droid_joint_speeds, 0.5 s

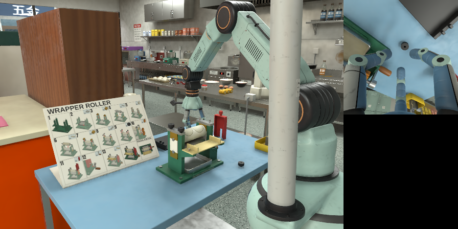R joints 14 40 88 2 47 63, 537 -133 115, -1 0 -100, 21 -98 -1, 38, tips 0 -27 147, 24 14 147, -23 14 147. Torso joints 310. Base. Camera -285 672 501, 74 -61 -27, -64 -77 0

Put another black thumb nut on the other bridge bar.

[0.05, 0.24, -0.03, 0.02, -0.22, -0.15, 0.73, 0.000, 0.000, 0.000, 0.000, 0.000, 0.000, 0.000, 0.000, 0.000, 0.000, 0.000, 0.000, 0.000]
